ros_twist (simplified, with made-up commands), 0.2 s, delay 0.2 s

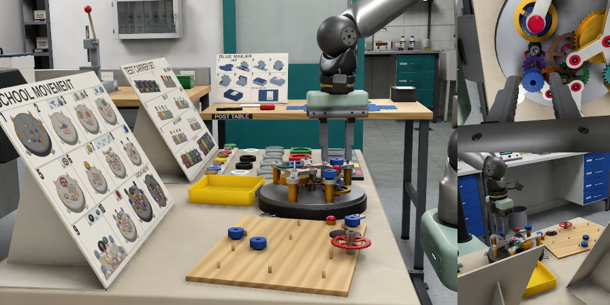R 346 177 97, 0 0 -100, 100 9 0, 34. Base. Camera 410 1383 337, 12 -97 -19, -99 -12 -2

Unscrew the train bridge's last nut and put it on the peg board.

twist: {linear: {x: 0.000, y: 0.000, z: -0.011}, angular: {x: 0.00, y: 0.00, z: 0.00}}
gripper: {position: 0.034}
cmd_vel: {linear: {x: 0.000, y: 0.000}, angular: {z: 0.00}}
